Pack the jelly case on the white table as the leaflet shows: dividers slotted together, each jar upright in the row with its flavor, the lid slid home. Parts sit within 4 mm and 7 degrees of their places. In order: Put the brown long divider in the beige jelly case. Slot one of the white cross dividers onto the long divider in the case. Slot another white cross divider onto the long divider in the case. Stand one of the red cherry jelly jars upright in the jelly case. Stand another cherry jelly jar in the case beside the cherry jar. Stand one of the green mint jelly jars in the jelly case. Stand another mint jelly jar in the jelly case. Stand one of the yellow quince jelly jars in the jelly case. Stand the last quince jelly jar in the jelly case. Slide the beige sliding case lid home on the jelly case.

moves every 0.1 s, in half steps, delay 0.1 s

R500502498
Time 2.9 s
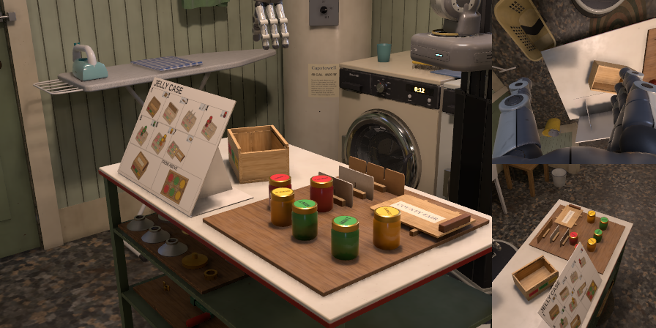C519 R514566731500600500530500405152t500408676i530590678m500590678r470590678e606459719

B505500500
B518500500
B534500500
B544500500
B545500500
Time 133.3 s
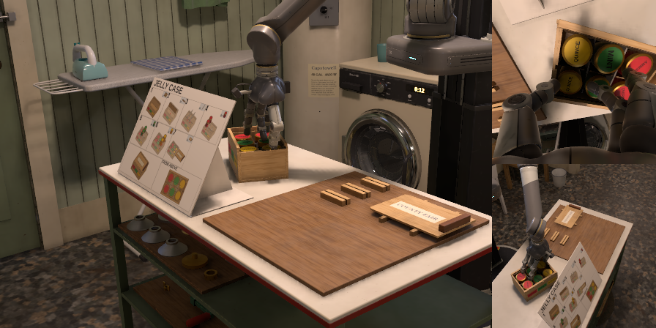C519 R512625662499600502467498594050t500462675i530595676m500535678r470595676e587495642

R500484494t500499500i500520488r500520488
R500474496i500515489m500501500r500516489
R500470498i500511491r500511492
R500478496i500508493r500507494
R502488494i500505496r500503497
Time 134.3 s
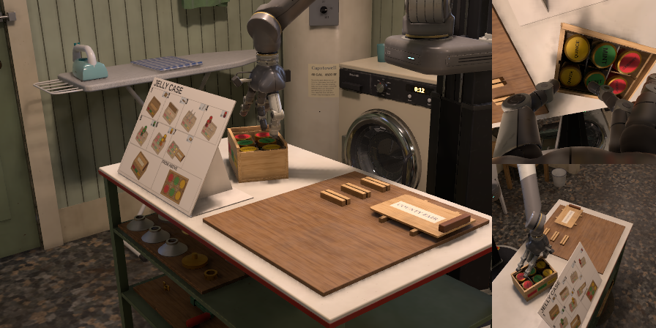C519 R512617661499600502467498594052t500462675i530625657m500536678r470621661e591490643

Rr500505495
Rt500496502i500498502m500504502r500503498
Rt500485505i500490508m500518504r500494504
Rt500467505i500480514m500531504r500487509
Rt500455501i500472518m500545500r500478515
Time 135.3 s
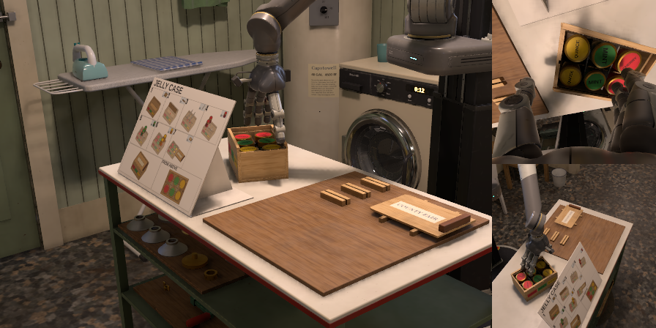C519 R512617661499600502467498594151t500411677i530592677m500586679r470591678e589491644

R502504492t500507499i500490500m500490499r500490500
R511504482502498500500t500511499i500487500r500487500
R528506465502496500500t500511500i500489500m500489500
R545508446t500509500i500489500m500489500r500489500
R559508431502496500500t500508500i500488500m500488500r500488500
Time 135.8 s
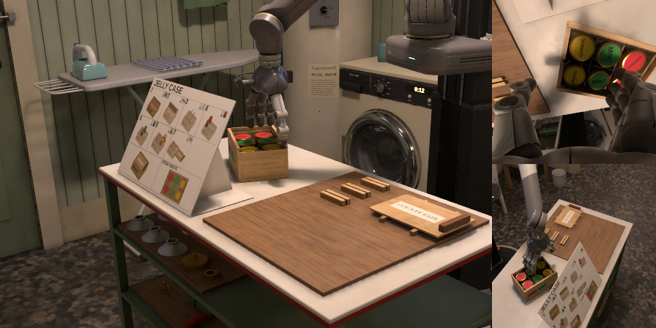C519 R515617658499600503466497594137t500418676i530578678m500579678r470578678e593490642

R570510419502494500500t500507500i500489500m500489500r500488500
R574510415502494500500t500507500i500489500m500489500r500489500e569494479
R572510415502494500500t500507499i500489500m500488500r500488500e565498481
R570512417502494500500t500507499i500488500m500488500r500488500e559496487
R568512421500494500500t500508499i500489500m500488500r500488500e554496490
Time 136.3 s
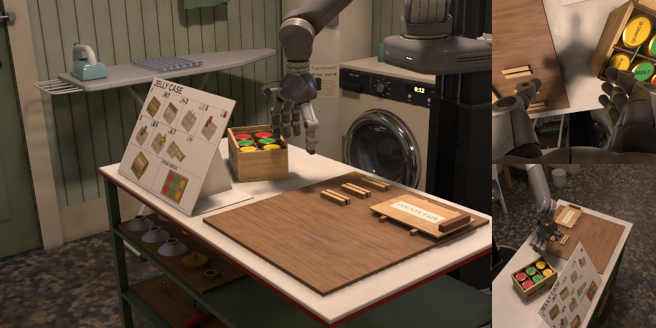C519 R533619638498600504461496592111t500428677i530563678m500562678r470562678e612490634

R564512425500494500500t500509500i500488500m500488500r500488500
R557512429500494498500t500510500i500488500m500488500r500488500
R555512428500494498500t500511500i500488500m500488500r500488500
R562512425500494498500t500511500i500488500m500488500r500488500
R570514419500494500500t500511500i500488500m500488500r500488500
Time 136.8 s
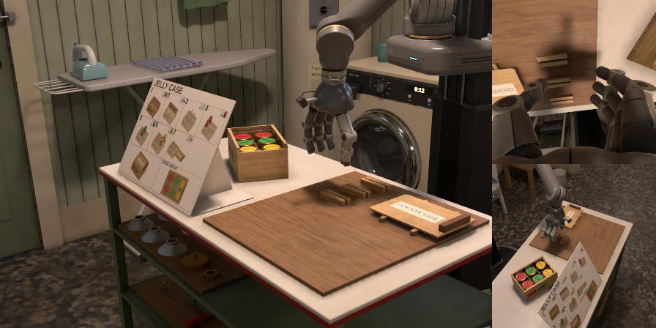C519 R552621616498600504456495590081t500440676i530545678m500544678r470544678e627492630

R570512417500494500500t500511500i500488500m500488500r500488500
R568512419500494500500t500512500i500488500m500488500r500488500e564516493
R564512423500494500500t500512500i500487500m500488500r500488500e564522493
R566512421500494500500t500512500i500494500m500495500r500495500
R568512421500494500500t500512500i500494500m500495500r500495500
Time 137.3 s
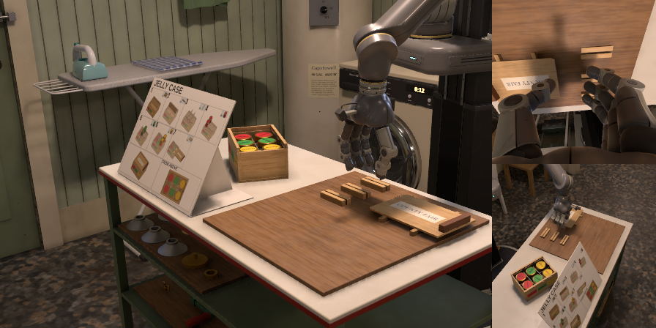C519 R571624594497600505451494587048t500455676i530528678m500527678r470527678e642498627

R566510421500494500500t500512500
R566510423500494500500t500512500
R566512421500494500500t500501500
R568514421500494500500t500506498i500496499m500496499r500496499
R563516427500494500500t500505500i500499500m500499500r500499500
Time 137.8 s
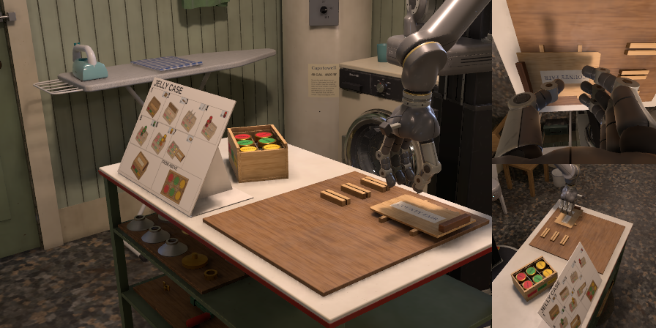C519 R590626572496600506446493584029t500470676i530522678m500522678r470522678e652506625

R561518431500494498500t500506499i500497499m500498499r500498499
R551522440t500511497i500495498m500495498r500495498
R538524452498498500500t500502500i500501500m500501500r500501500e522534495
R523522469498498500500
R511518484
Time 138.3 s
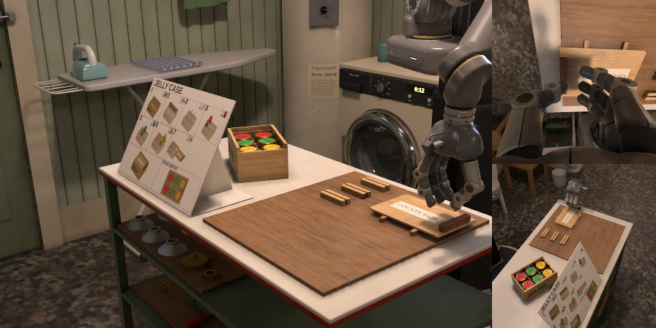C519 R605631555496600507443492582016t500478674i530518677m500518677r470518677e656517622

R502512492
hold
R498504500500498500500
R498504500
hold
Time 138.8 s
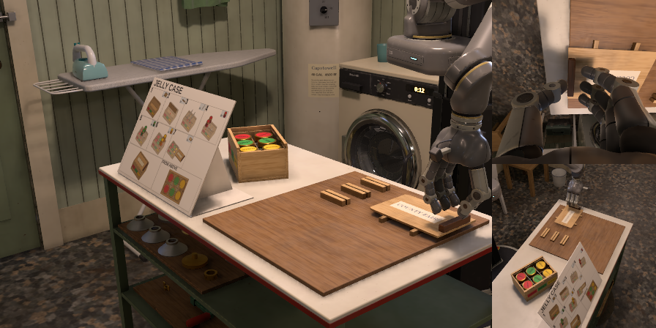C519 R607633553496600506442493581021t500476675i530521678m500521678r470521678e656520622

hold
hold
R500510498
R502518496
R502528496
R500532498
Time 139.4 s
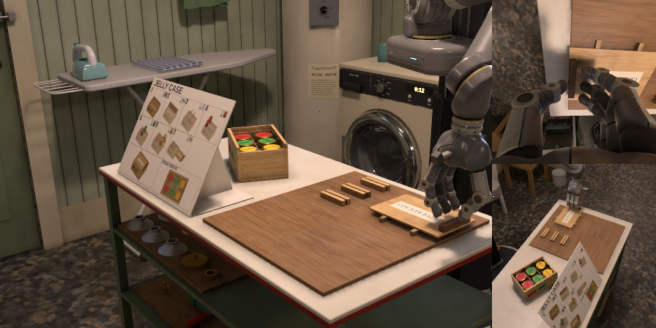C519 R608636552496600506442493581022t500476675i530521678m500521678r470521678e656521621

R500528498
R498518498
R498510500
hold
hold
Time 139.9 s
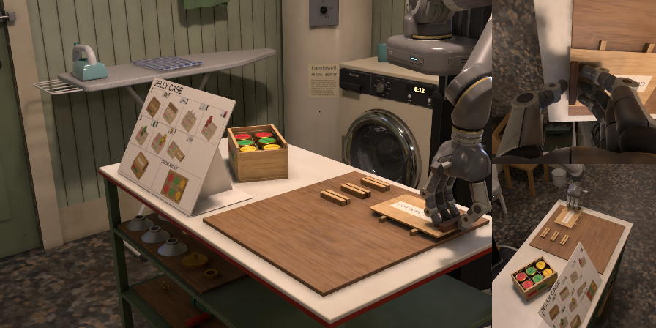C519 R608640552496600506442493581022t500476675i530521678m500521678r470521678e655524620

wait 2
R498502498t500503500i500496500m500497500r500496500
Rt500504500m500496500
Ri500495500m500496500r500496500
Rt500504500i500495500m500496500r500495500
Rt500504500i500495500m500496500
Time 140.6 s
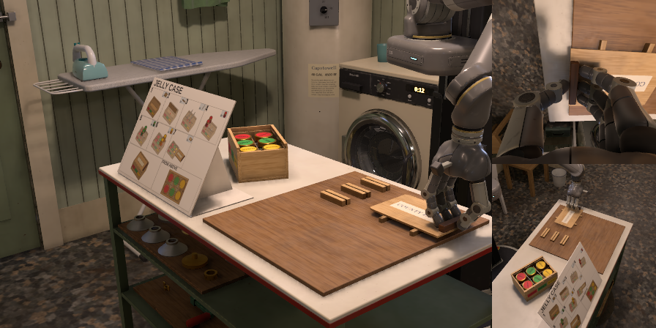C519 R608640552496600506442493581015t500479675i530517678m500518678r470517678e655524620

Rt500499500i500499500m500496500r500495500
Ri500501500m500495500r500501500
Rt500504498i500497499m500499499r500498499
Rt500513495i500493497m500496498r500495498
Rt500521492i500489496m500493496r500490496
R498502498t500521491i500489496m500491496r500490496
R498490500r500490496
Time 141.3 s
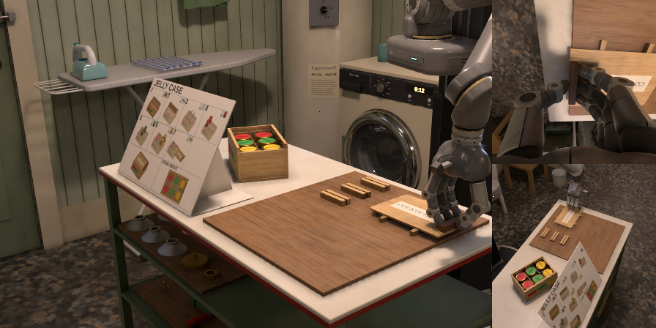C519 R608640552496600506442493581010t500481675i530515678m500515678r470514678e655524620

R496478502t500519492
R480468509500502502500m500490496r500489496
R459462518502506502500t500518492i500488495
R437462529502508500500
R420468536500510500500
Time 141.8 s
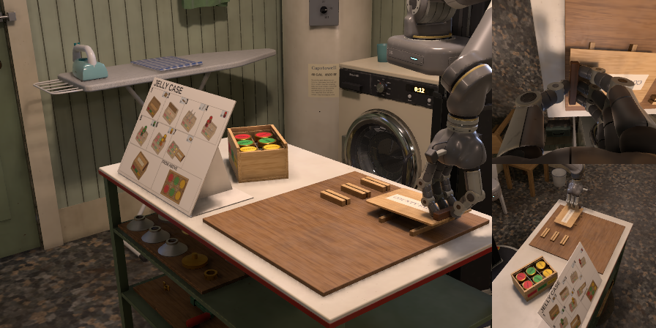C519 R604633555495600506444492582009t500482675i530515678m500515677r470514678e655519622

R414472542500512500500
R412476544502514500500e474474503
R408480544502514500500e470480501
R404480544502512500500e466480502
R404480546502512500500e462482502
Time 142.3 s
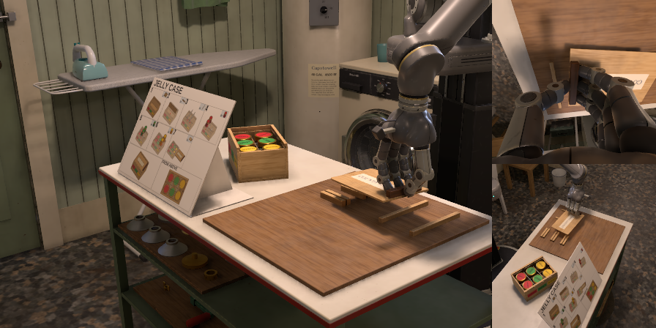C519 R581625566496600507454492588009t500482675i530515678m500515677r470515678e645512622

R406482548502514500500
R404482546502514500500
R404482546502514500500
R404482546502514500500
R404482546500512500500
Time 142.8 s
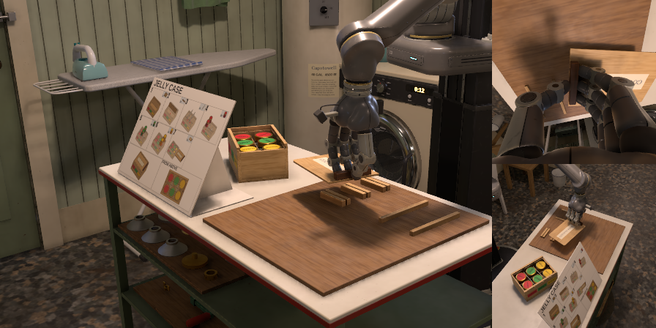C519 R555619580497600508466491594009t500482675i530515678m500515677r470515678e629509622

R404482546500512502500
R404484546500514502500
R408488546502514500500
R412494542502512500500
R426502535500510500500e462510506
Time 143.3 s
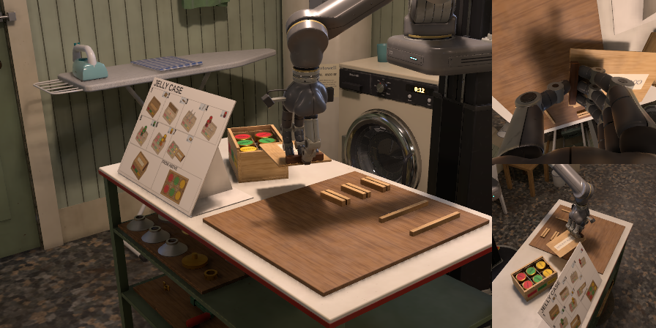C519 R529614593498600509478491597009t500482675i530515678m500515677r470515678e611509625

R443508527500508500500
R465522514500504502500
R484532503
R496532500
R498524498
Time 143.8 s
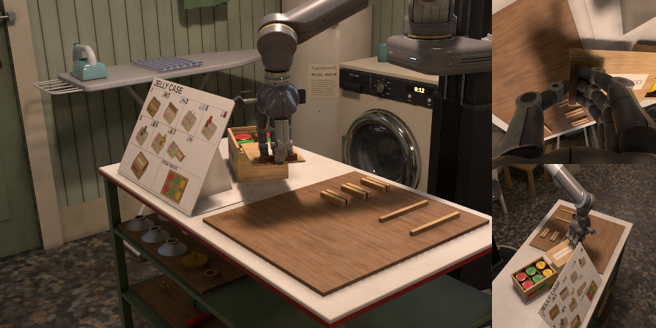C519 R516617600499600509484491598009t500482675i530515678m500515677r470515678e601514626

R498514498
hold
R498504498
hold
hold
R496506508
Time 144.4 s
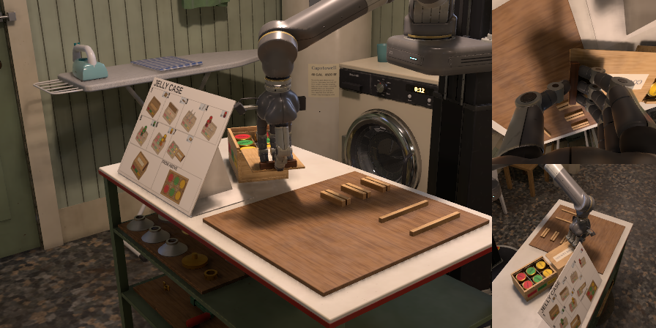C519 R516620600498600509484491598009t500482675i530515678m500515677r470515678e601516626

R493508516
R493508512
R496506506
R498508504t500517493r500488495
R498508502
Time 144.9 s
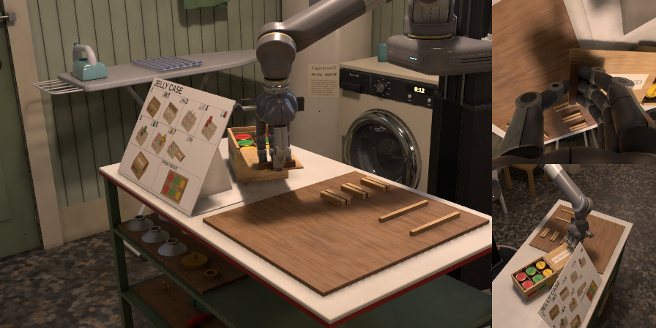C519 R515621603498600509484491598009t500482675i530515678m500515677r470515678e601515626

R496508500
R496508500
R496506500502500498500
R496504502
R496504502500500498500
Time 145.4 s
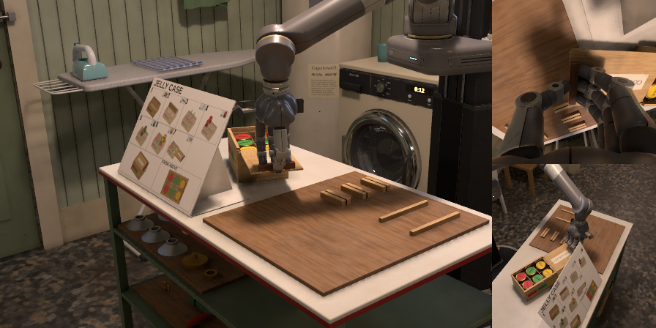C519 R515622603499600509484491598009t500482675i530515678m500515677r470514678e600516626

R496504502500500496500
R496502504500500498500
R498502504500500502500
R498500506
R496500510
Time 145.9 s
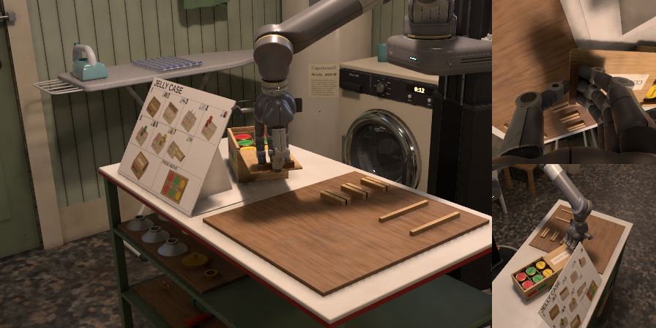C519 R515622605499600509484491598009t500482675i530515678m500515677r470514678e599516626

R494502508
hold
hold
hold
R498504500
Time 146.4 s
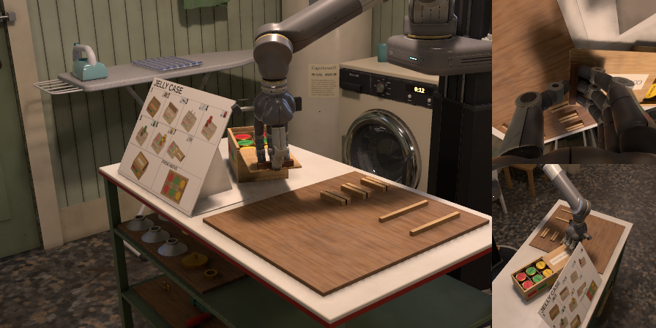C519 R514622606499600509484491598009t500482675i530515678m500515677r470514678e599515627

hold
hold
hold
R496504510
R493504522502500500500
R492506534
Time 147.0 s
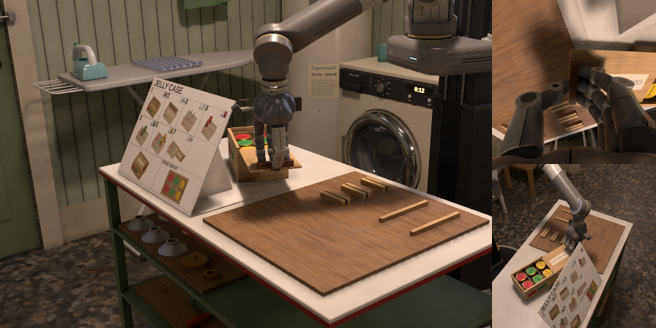C519 R514622607499600509483491598009t500482675i530515678m500515677r470514678e599515627

R490508542504500500500
R490508554
R487504561
R485504567502500500500
R485504569e500476510
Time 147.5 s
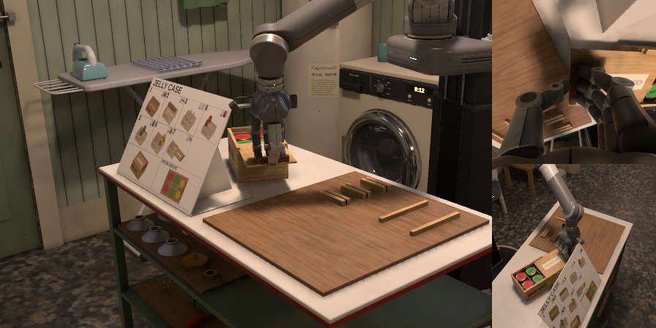C519 R512623621499599511483489598009t500482675i530515678m500515677r470514678e598511628

R485504571e498478510
R485504571
R485504567
R487504561
R490504550
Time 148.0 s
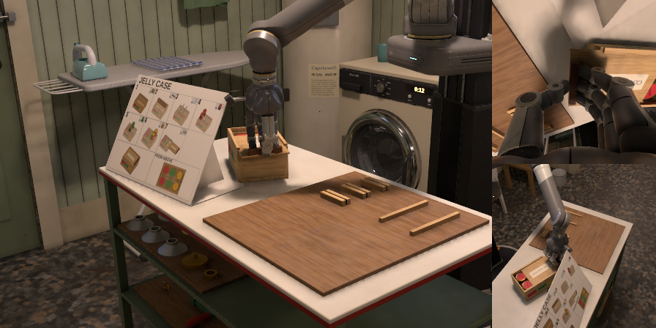C519 R509623640499599511483489598009t500482675i530515678m500515677r470514678e593507632

R490504538502502500500
R493504526
R495502518
R496502508
hold
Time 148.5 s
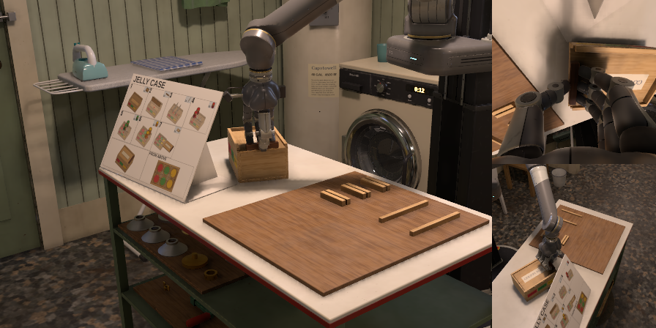C519 R507624651499599512484488598009t500482675i530515678m500515677r470514678e590505635

R498504498
hold
hold
R498502500500498500500t500509497i500494498m500495498r500493497
Rt500501500i500499500m500499500r500499500
Rt500498500i500502500m500502500r500502500
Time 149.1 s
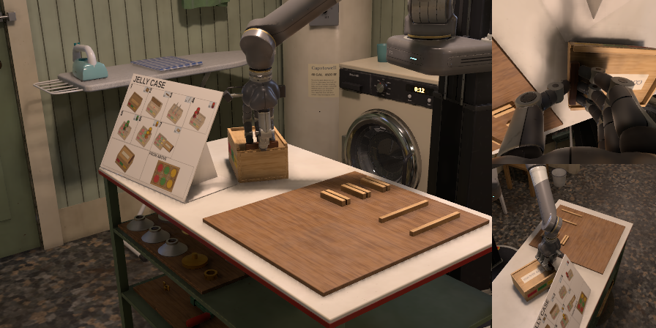C519 R507624651499599512483488598010t500482675i530515678m500515678r470515678e590505635

Rt500497500i500503500m500503500r500503500
Rt500497500i500504500m500504500r500504500
Rt500492500i500509500m500509500r500510500
R496504498t500492500
Rt500494500
R498504498i500503500m500503500
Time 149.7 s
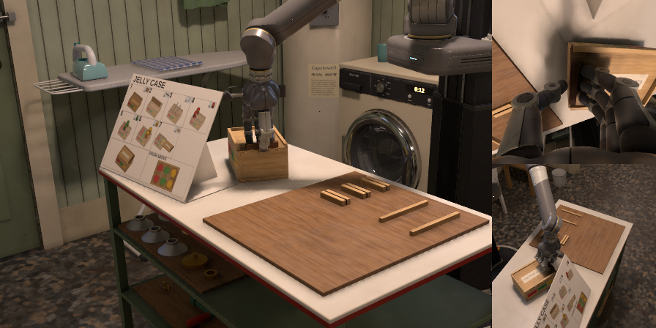C519 R507624651499599512483488598025t500475675i530523678m500523678r470523678e590505635

hold
R498498498m500501500
R498488498
R498470500
R498450500
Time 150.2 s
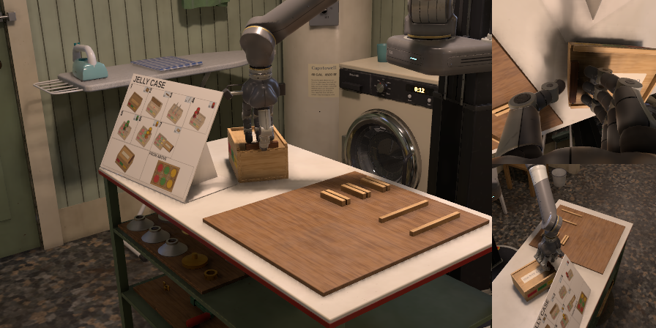C519 R507621651499599512483488598031t500472675i530526678m500526678r470526678e591504635

R498438498
R498432498
R498436498
R498450500e526470507
R496466500e522478505
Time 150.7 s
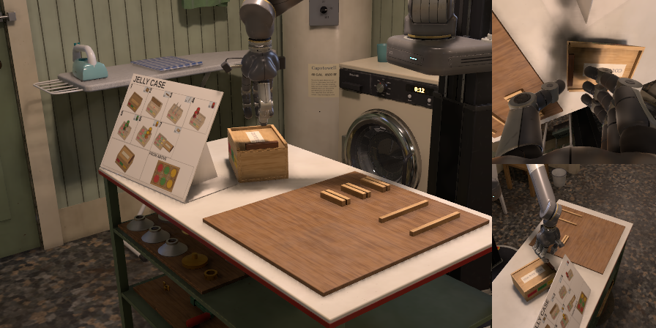C519 R507603651498599512483488598031t500472675i530526678m500526678r470526678e595494638

R496480496
R496490498
hold
R498502498
hold
hold
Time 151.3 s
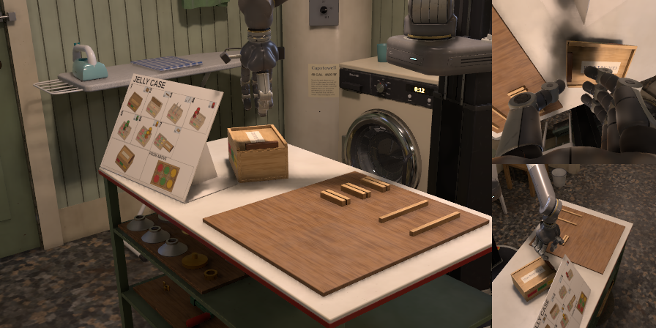C519 R507599651499599512483488598031t500472675i530526678m500526678r470526678e596492639

R496492498
R494476500500502500500
R488452503496508500500
R478436507492514498500
R463436512488522497500
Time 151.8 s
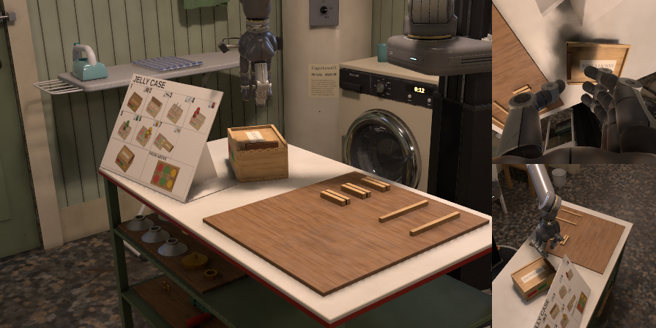C519 R506590651499600510488490599031t500472675i530526678m500526678r470526678e597489641

R453450516484528497500
R447466518482530499500
R447478518482530501500
R449486518482532503500
R451490516482532503500
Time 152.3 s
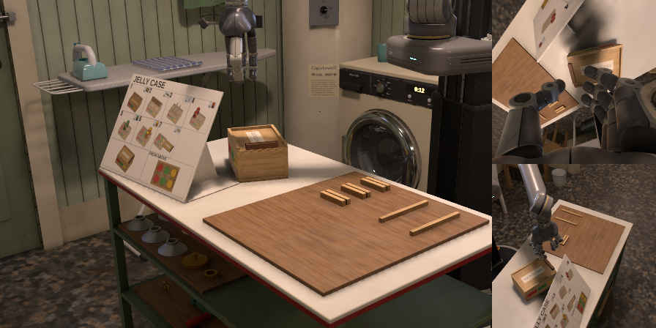C519 R493578656500600494515506599031t500472675i530526678m500526678r470526678e587485650

R453492514482532505500
R455492512482532507500
R457492510484530507500
R459490510486530509500
R462492506485532511500e479506511
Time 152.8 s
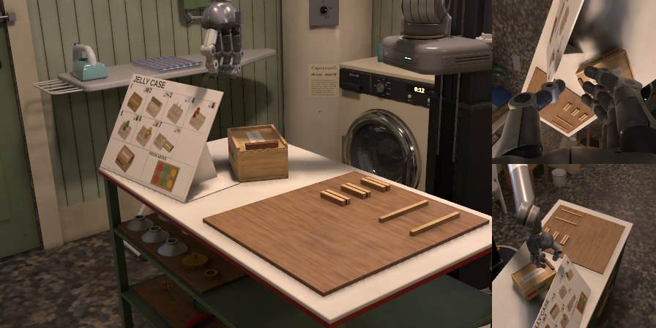C519 R479576662491597479543523587031t500472675i530526678m500526678r470526678e581486654

R457496510485532511500
R453502518485530511500
R455506518487528511500
R463510514490524510500
R472514507492518508500
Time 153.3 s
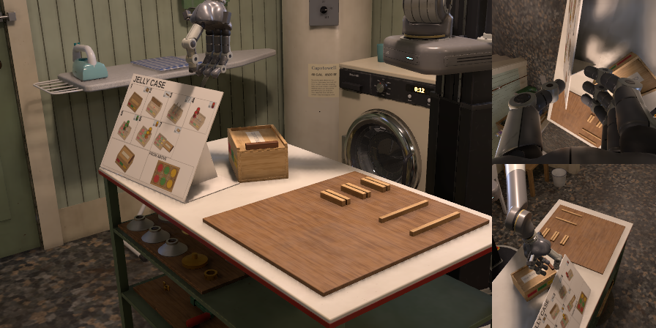C519 R467575666475592471562539568031t500472675i530526678m500526678r470526678e578488655

R484514501496512506500
R494514498498506504500
R498510498
R500508500
hold
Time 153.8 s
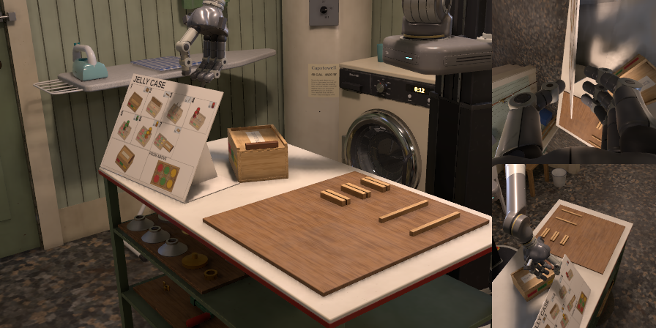C519 R464577667469590470566543562031t500472675i530526678m500526678r470526678e577490654

R500502496
hold
hold
hold
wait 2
R502502496
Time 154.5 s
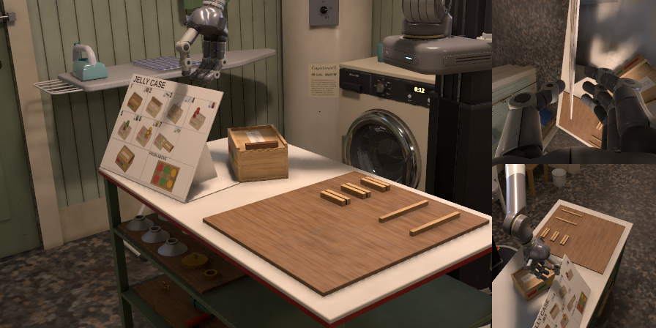C519 R464577667469590470566543562031t500472675i530526678m500526678r470526678e577490654

hold
R502502498
hold
hold
R498514492502502500500t500503500i500496500m500496500r500496500
R495528488t500504500
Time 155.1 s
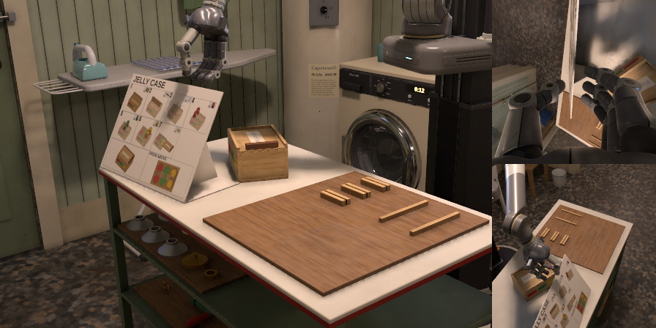C519 R464577667469590470566543562031t500472675i530526678m500526678r470526678e577490654

R489540483t500501500i500499500m500499500r500499500
R485544483502500500500t500505499i500497499m500498499r500497499
R487536485t500502500i500499500m500498500r500498500
R492522490t500504499i500496499r500497499
R498512494t500509497i500494498m500495499r500495498
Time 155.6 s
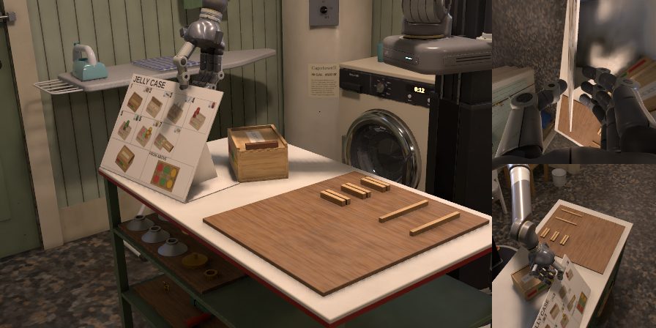C519 R461586664469591472566542562024t500476675i530522678m500523677r470522678e574496652

Rt500499500i500501500m500501500r500501500
R500502498t500498502i500502501m500501501r500501501
Rt500496502m500502501
Rt500501502i500497501m500497501r500498501
Rt500504500i500495500m500495500r500495500
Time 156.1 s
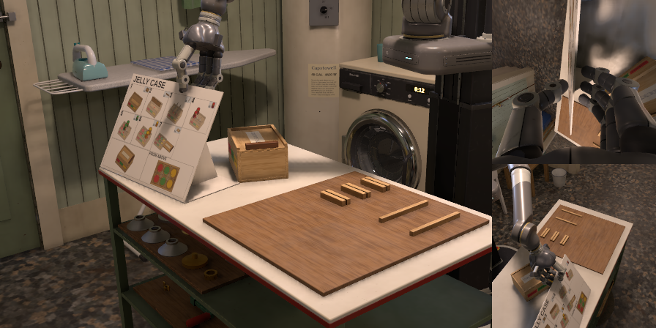C519 R460588663469591472566542562022t500477676i530522678m500522678r470522678e573497652

Rt500505500i500494500m500495500r500495500
Rt500505500i500494500m500494500r500495500
Rt500505500i500495500m500494500r500495500
Rt500505500i500494500m500494500r500495500
Rt500505500i500494500m500494500r500495500
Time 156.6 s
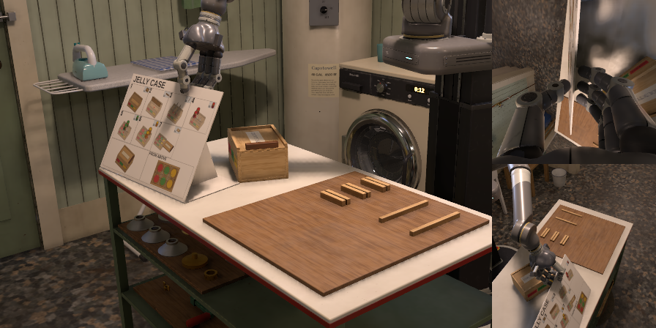C519 R460588663469591472566542562010t500482676i530515678m500515678r470516678e573497652

Rt500505500i500494500m500494500r500495500
Rt500501500i500495500m500495500r500495500
Rt500503499i500498499m500498499r500498499
Rt500510495i500495497m500495497r500496498
Rt500517491i500492495m500492495r500494496
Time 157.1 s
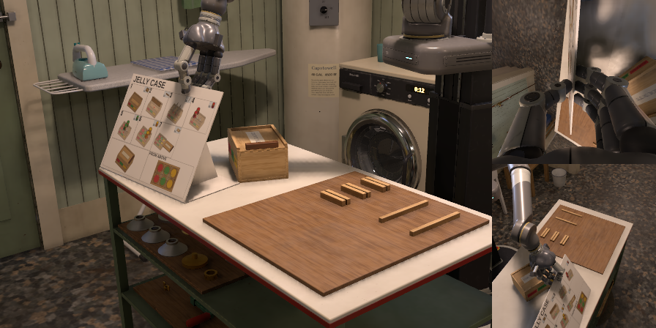C519 R460587663469591472566542562000t500485676i530509679m500509679r470509678e573497652

R500502496t500519491i500491496m500491496r500492497
R506502490500502500500i500490496
R511500480500504500500r500493497
R515500471500504500500m500491496r500492497e508502490
R518502465502504500500
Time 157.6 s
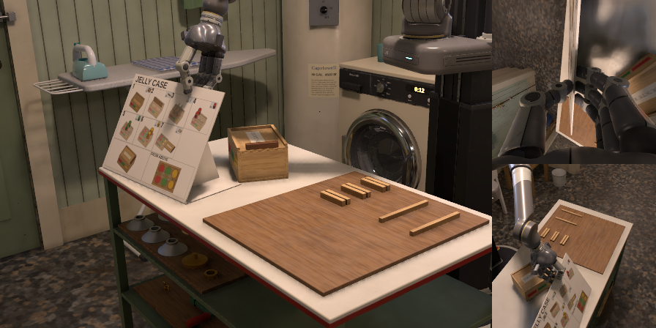C519 R462588661468591472568542560000t500488675i530508678m500509678r470509677e575496651

R520502463502506500500
R520502463500506500500
R520502465500506500500
R520502465500506500500
R520502465500504500500
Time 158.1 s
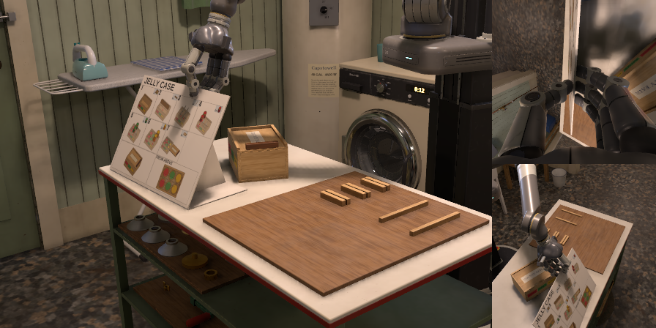C519 R467588651467591474571542557000t500488675i530508678m500509678r470509677e582497644

R520502463500504500500
R520500465500506500500
R518500467502506500500
R513502475
R509502482500502500500
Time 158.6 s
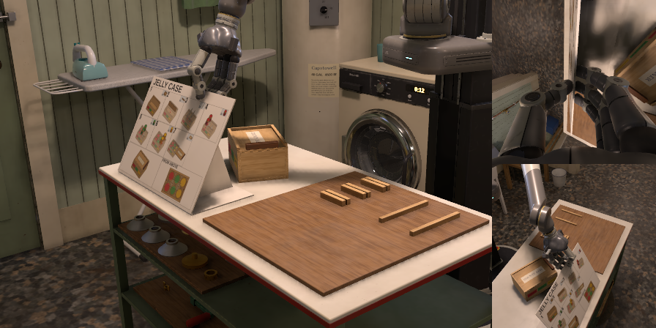C519 R472587642466591476574542553000t500488675i530508678m500509678r470509677e589498639

R504502492
hold
R496504500
hold
hold
